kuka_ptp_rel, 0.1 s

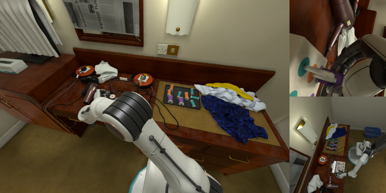R joints -69 42 94 -111 60 43, 519 551 90, 75 -44 -50, 50 87 -1, 31, tips 22 41 177, 34 94 178, 9 93 178, -14 61 80, -31 59 72. Torso joints 434. Base. Head 13 48. Camera 18 176 747, 65 15 -74, 22 -98 0

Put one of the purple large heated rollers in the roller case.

GRIP(28.6)
SET_thumb({thumb_x 0.0, thumb_y -3.5, thumb_z 0.5})
SET_index({index_x 0.1, index_y 2.5, index_z 0.5})
SET_middle({middle_x 0.0, middle_y 2.0, middle_z 0.5})
